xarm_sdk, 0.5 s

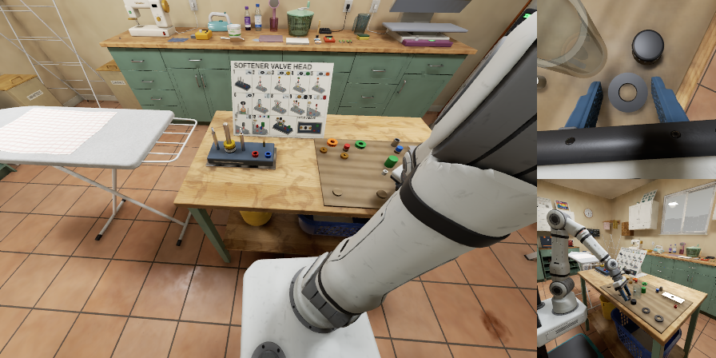R 324 -339 30, 20 -46 -86, -92 -40 1, 54. Base. Camera 0 146 527, 63 -3 -77, -5 -100 0
arm.set_servo_cartesian([324.2, -338.8, 29.7, 179.6, -30.3, -66.1])
arm.set_gripper_position(414)
base.move(0.0, 0.0, 0.0)

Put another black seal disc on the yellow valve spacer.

arm.set_servo_cartesian([324.1, -338.0, 27.9, 179.9, -29.8, -66.3])
arm.set_gripper_position(104)
